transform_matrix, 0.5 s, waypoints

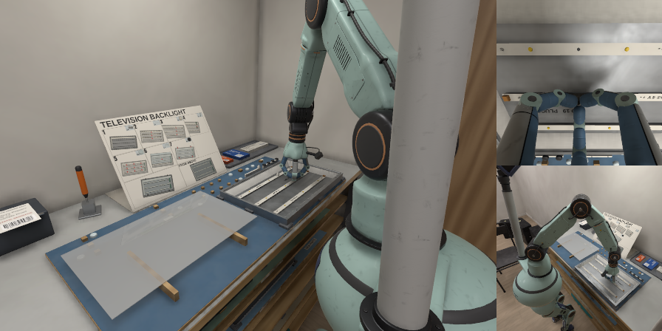R 336 -311 28, 0 0 -100, 51 86 0, 6, tips 0 -11 132, 10 4 132, -9 6 132. Base. Camera -83 498 440, 58 -73 -37, -78 -62 1
matrix: -0.862 0.507 0.003 0.336 0.507 0.862 -0.002 -0.311 -0.003 0.000 -1.000 0.028; gripper: 0.006; thumb: 0.000 -0.011 0.132; index: 0.010 0.004 0.132; middle: -0.009 0.006 0.132
base: 0.000 0.000 0.000

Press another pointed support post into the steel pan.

matrix: -0.862 0.508 0.004 0.336 0.508 0.862 -0.002 -0.311 -0.004 0.000 -1.000 0.025; gripper: 0.000; thumb: 0.000 -0.006 0.129; index: 0.002 0.002 0.127; middle: -0.002 0.001 0.127
